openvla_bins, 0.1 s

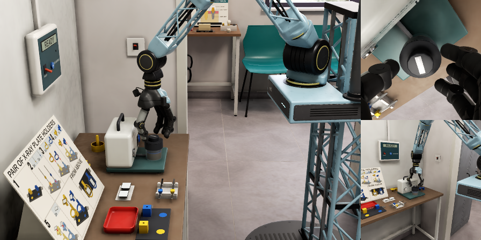R -97 48 1792, 1 94 35, 72 -25 65, 70, tips 0 -44 176, 30 36 178, 0 49 178, -30 34 178. Base. Camera 787, -1 -94 -35

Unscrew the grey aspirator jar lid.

128 130 129 128 155 138 106 128 125 129 128 128 129 128 128 128 128 127 129 128 128 128
